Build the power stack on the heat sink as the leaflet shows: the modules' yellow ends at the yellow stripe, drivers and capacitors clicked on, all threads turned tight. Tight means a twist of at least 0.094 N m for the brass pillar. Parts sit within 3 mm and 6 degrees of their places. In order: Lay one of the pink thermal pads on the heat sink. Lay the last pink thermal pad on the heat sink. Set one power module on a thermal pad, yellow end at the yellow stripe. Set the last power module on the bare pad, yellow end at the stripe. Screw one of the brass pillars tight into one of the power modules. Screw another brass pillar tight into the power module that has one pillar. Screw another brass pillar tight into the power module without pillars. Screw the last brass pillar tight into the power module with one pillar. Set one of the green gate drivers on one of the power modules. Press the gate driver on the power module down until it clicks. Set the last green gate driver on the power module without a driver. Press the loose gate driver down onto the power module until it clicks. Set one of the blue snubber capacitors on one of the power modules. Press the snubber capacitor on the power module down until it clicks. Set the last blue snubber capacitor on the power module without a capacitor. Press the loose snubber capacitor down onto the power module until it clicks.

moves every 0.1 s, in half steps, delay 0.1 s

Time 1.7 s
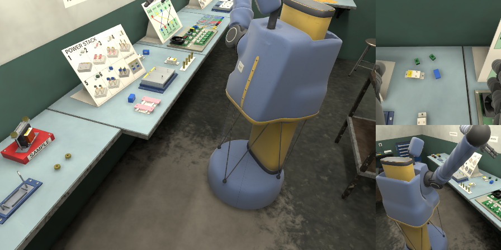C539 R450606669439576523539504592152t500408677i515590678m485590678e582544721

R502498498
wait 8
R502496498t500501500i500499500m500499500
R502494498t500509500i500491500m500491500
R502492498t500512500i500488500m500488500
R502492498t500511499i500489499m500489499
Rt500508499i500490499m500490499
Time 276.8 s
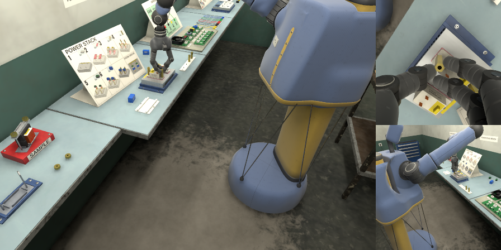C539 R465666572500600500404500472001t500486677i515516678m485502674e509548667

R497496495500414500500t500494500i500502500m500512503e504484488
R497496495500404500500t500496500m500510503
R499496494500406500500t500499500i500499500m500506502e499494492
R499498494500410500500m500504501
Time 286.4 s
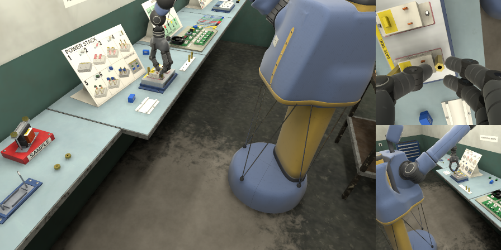C539 R464665569501600500580499440017t500480676i515519678m485519678e514533656

R507496495500394500500
R509498497500394500500e511474480
R509498497498396500500e515472480
R508496499498396500500e515472480
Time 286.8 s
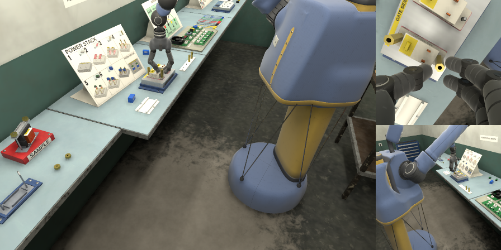C539 R465665568500600500598500521017t500480676i515519678m485519678e517526651

R510498502500396500500e516474478
R508496503500394502500e516472478
R508496503500394500500e516474478
R506496503500394500500e516474476
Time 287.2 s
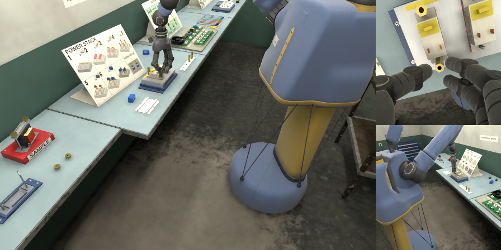C539 R466665569500600500556500583017t500480676i515519678m485519678e521520646

R505498505500396500500
R503496505498394500500e517474472
R503496505498396500500
R503498505500400500500
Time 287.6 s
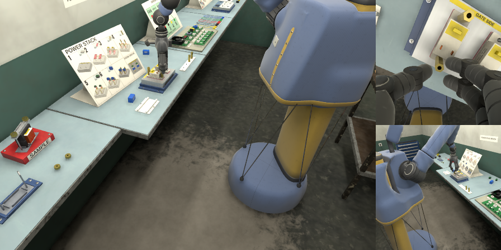C539 R467665570500600500483500599017t500480676i515519678m485519678e525513641

R501498504500404500500e504496490
R500498502500418500500e489514517
R499498504498436500500e480530535
R500500502500462500500e482526527
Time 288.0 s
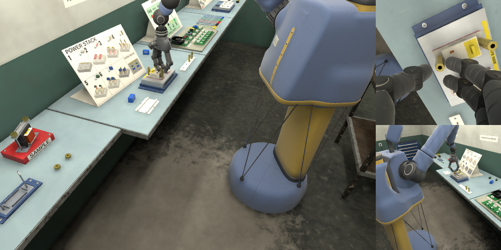C539 R467665571500600500428500570017t500480676i515519678m485519678e526511639

R502498498500484500500
R503496496
hold
hold
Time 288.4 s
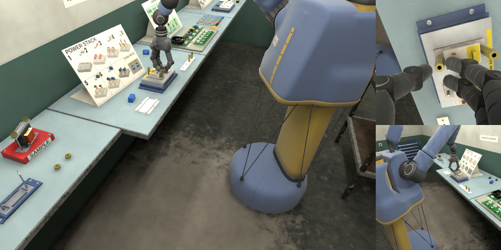C539 R467665571500600500420500560017t500480676i515519678m485519678e525514643

hold
R502498498500504500500t500504500i500496500m500495500e491512509
R502496498500506500500e487518516
R502498498500508500500t500504500i500496500m500495500e485522520
R502500498500508500500t500504500i500496500m500495500e483526520
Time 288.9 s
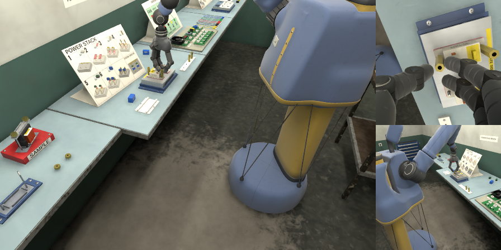C539 R467665571500600500422500562011t500482676i515517678m485515678e524515644

R503500496500510500500t500504500i500496500m500495500e483526520
R502498498502512500500t500504500i500501500m500495500e483526518
R503498496502514500500t500501500i500499500m500499500
R503500496500516500500t500507497i500494498m500496498
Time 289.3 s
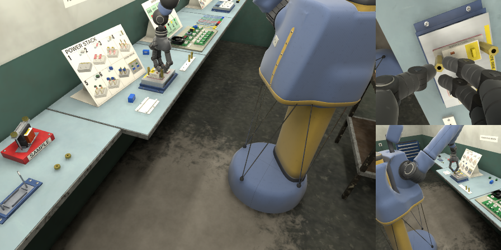C539 R467666571500600500426500568004t500486677i515515678m485510678e521519649

R503500496500520500500t500512494i500488496m500492496
R502500498500530500500t500518491i500484493m500488494
R503498496502558500500t500514493i500487494m500493496
R503498494502586500500t500515493i500484494m500494498e483528516
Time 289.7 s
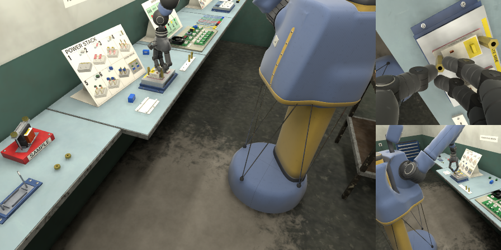C539 R467666571500600500438500578000t500488675i515514678m485503675e520522650

R501498492500602500500t500516492i500484494m500495498
R501496494500606502500
R499498494502604500500e481532515
R497498493502604500500
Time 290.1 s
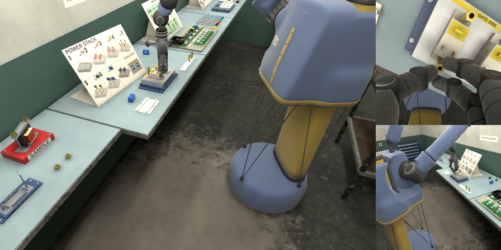C539 R467666569500600500500500600000t500488675i515514678m485500674e517528655

R497498493502604500500
R497498495500606500500e482534513
R496498497500606500500
R496498497500604500500
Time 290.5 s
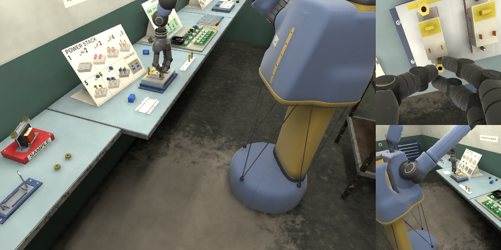C539 R466666568500600500569500573000t500488675i515514678m485500674e513534657

R496498499502604500500e484534512
R496498499502604500500
R496496499502604500500e486532512
R496498501500606500500
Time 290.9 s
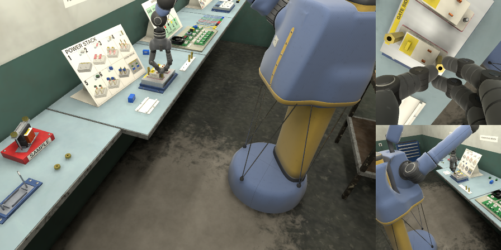C539 R465666568500600500600500506000t500488675i515514678m485500674e511540660

R498498502500604500500t500516493i500483493e490530515
R497496504500604500500
R497496504502604500500
R499498504502604500500e490528513
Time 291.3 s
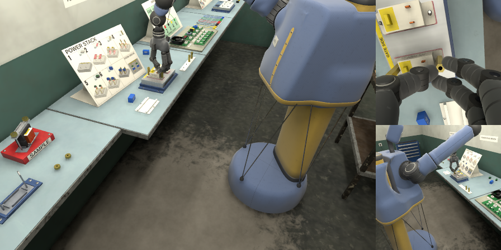C539 R464666569501600500576499436000t500489675i515514678m485500674e509546663

R501498504502602500500
R501496504500600500500
R502498502500600500500i500481492m500495498e494526515
R504498503502600500500
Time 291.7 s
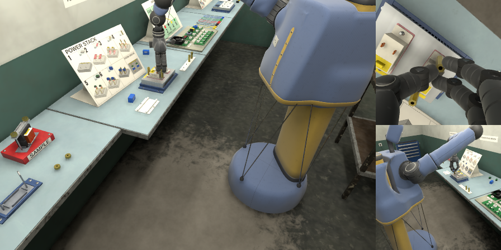C539 R463666570501600500513499401000t500489676i515514678m485500674e507552666

R504496503502600500500
R504498503502600500500e494524513
R506498503500600500500
R506496501502602502500e495520507
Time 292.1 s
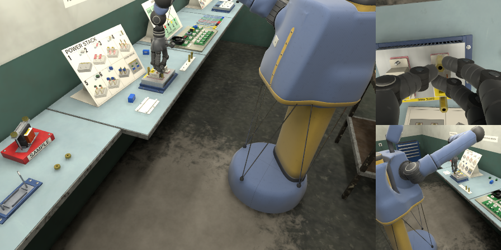C539 R464666571500600500445500417000t500489676i515514678m485500674e506556669

R506498501502596500500e497512504
R504498499500576500500e505484495
R502498498500554500500e511466492
R502496498500528500500
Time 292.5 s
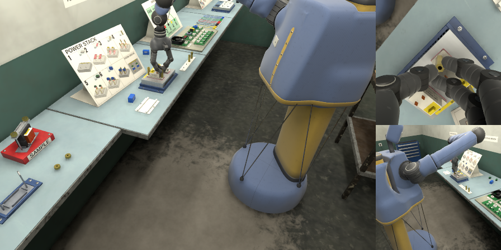C539 R465666572500600500407500463000t500488676i515514678m485500674e506557670

hold
hold
hold
R500496498502496502500t500511495i500488495m500497498e503486494
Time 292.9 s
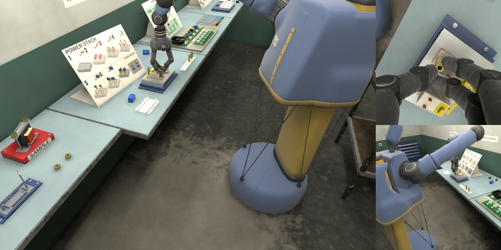C539 R465666572500600499402500480000t500488676i515513678m485500674e507554669

R500494498502494502500t500503499i500497499m500499500e506478491
R500492498500492500500t500499500i500501500m500501500e508474489
R500492498500486500500t500498500i500502500m500503500e507476491
R498492498500476500500t500497500i500503500m500504500e507480493
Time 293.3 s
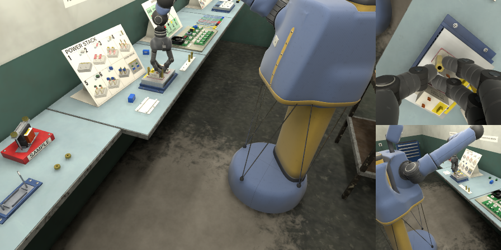C539 R465666572500600500403500477000t500486677i515515679m485500674e508550668

R500496498500462500500t500496500i500505500m500508501e503490494
R498498498500436500500t500494500m500513503
R497498495500412500500t500496500i500502500m500513503e504482488
R497496495500404500500e502490490
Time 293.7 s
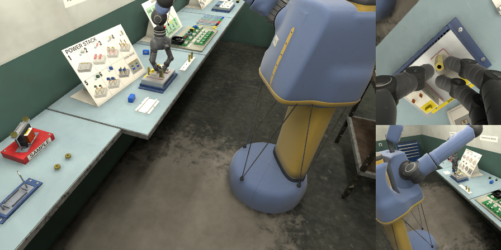C539 R464665572500600500413500450010t500481677i515519679m485508675e509546666

R499496494500406500500m500506502
R499498494500410500500m500503501
R499498494500406500500e504484486
R501496494500402500500m500501500
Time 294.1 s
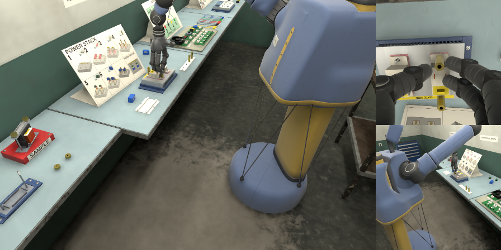C539 R463665571500600500464500407017t500479677i515520679m485518678e510543663

R501496492498398500500e507476483
R504498490498396500500e507474481
R504498490500394502500e509474479
R505496493500394502500e509476479
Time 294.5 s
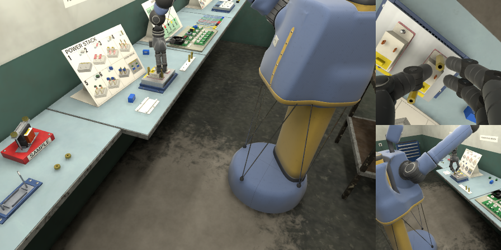C539 R463665570501600500535499406017t500479677i515520679m485519678e512537660

R507496493500396500500e509474479
R507496495500394500500e510472477
R507498495500394500500
R507496495498396500500e513474480
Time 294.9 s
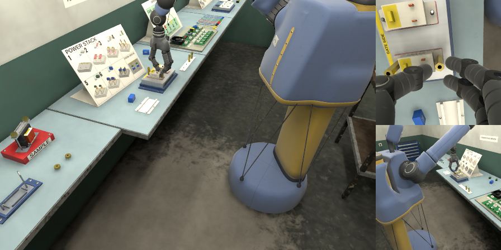C539 R464665569500600500590500456017t500479677i515520679m485519678e514531655

R509498497498396500500
R509496497500396500500
R508496499500394502500e516470476
R508498499500394500500e516468474
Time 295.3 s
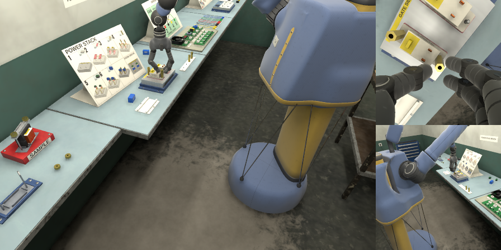C539 R465665568501600500595499530017t500479677i515520679m485519678e517525650

R510496502498396500500e516472478
R508498503498394500500e516474478
R505496505500394500500e518474476
R505498505500394500500
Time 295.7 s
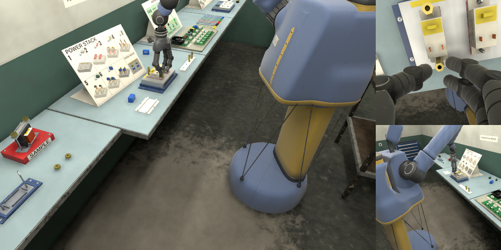C539 R467665569500600500548500588017t500479677i515520679m485519678e522518645

R503496505500396500500e517474472
R503498505498396500500
R503498505498398500500
R501498504500402500500e505494493
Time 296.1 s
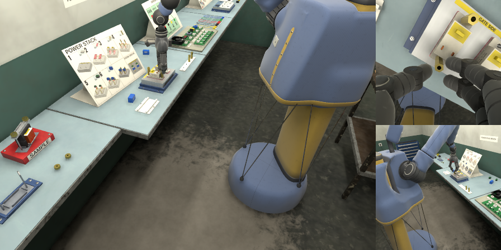C539 R467665570500600500474500597017t500479677i515520679m485519678e526512639

R499496504500418502500e492512515
R499498504500438500500e481528533
R500500502500462500500
Re488516512
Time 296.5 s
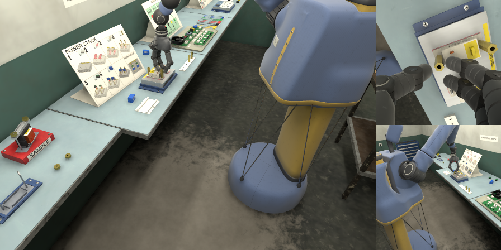C539 R467665571500600500424500566017t500479677i515520679m485519678e526513641

hold
hold
hold
hold
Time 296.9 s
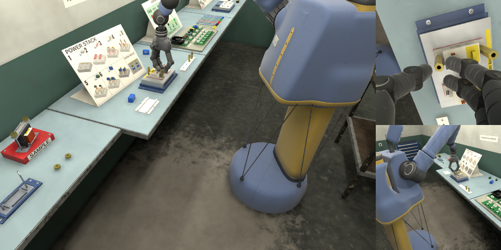C539 R466665571500600500420500560017t500479677i515520679m485519678e525514643

R503496496
hold
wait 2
R502498498500504500500t500505500i500494500m500495500
R502498498500506500500e487520518
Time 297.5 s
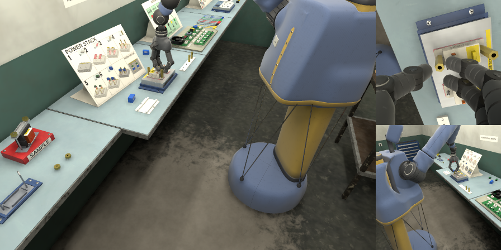C539 R467665571500600500420499560017t500479677i515520679m485519678e525514642

R502498498500508500500t500505500i500494499m500495500e482526525
R502500498500508500500t500505500i500498499m500495500e482528524
R503500496500510500500t500505500m500495500e483526520
R505500497500510500500t500500499m500495500e483526518
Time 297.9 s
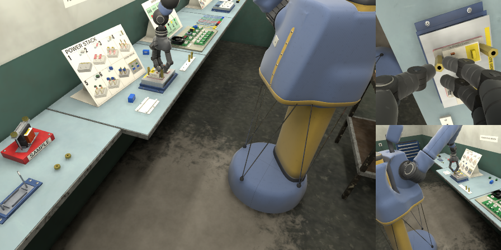C539 R466665571500600500423500564006t500485677i515515678m485513678e522517646

R502500498500512500500t500501500m500499500
R502502498500516500500t500511495i500491497m500493497
R502500498500522500500t500520491i500484494m500488494
R503498496502530500500t500517492i500486495
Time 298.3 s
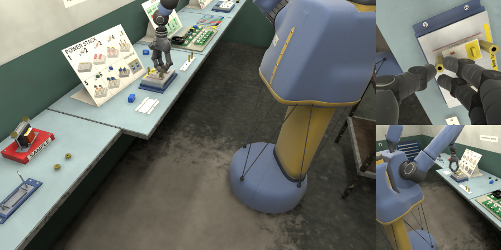C539 R467666571500600500430500571002t500487677i515514678m485508678e521521649

R501498496502558500500t500518491i500484493m500492496
R501498494500586500500t500522488i500480491m500492495
R501498494500600500500t500524487i500478490m500490495e482534524
R501498494500604500500t500525486i500477489m500490494
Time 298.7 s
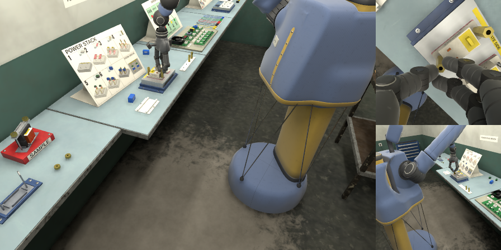C539 R467666570500600500463500593000t500489676i515514678m485501674e518524652

R501498494502604500500m500490495e481532515
R499498494500604500500
R499498496500604500500e482532513
R499498496500604500500
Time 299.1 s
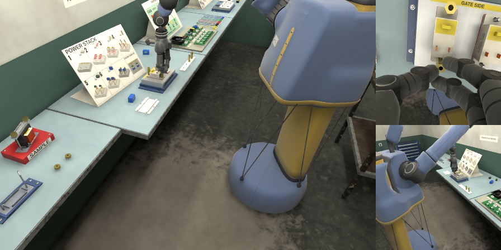C539 R467666569500600500535500594000t500490675i515514678m485500673e515531656

R499498496502604500500
R498496498502602500500e484534512
R498496498500602500500
R498498500500604500500e486532512
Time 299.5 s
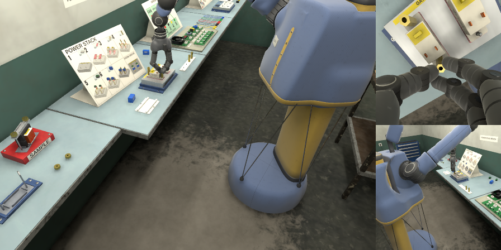C539 R465666568500600500589500545000t500489675i515514678m485499673e512537658

R498496500500604500500
R498496500502604500500
R498498502500604500500e486532512
R498498502500604500500
